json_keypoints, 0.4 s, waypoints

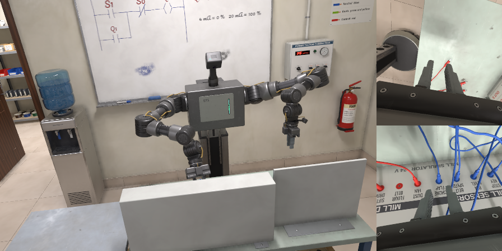R 673 -178 174, 61 9 -79, -15 99 -1, 28. L 400 361 211, 0 0 -100, 100 0 0, 24. Base. Camera 1724 -261 960, -92 4 -39, 8 99 -9
{"right": {"points": [599.4, -188.3, 268.7, 676.1, -201.4, 174.2, 669.0, -154.2, 173.9]}, "left": {"points": [400.3, 360.9, 330.8, 422.1, 360.7, 210.7, 377.6, 360.7, 210.9]}, "base": [0.0, 0.0, 0.000]}

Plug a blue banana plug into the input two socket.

{"right": {"points": [542.0, -261.7, 339.2, 602.2, -229.7, 237.7, 566.5, -198.0, 237.7]}, "left": {"points": [400.2, 360.3, 331.3, 422.1, 360.2, 211.2, 377.7, 360.2, 211.3]}, "base": [0.1, 0.0, 0.000]}
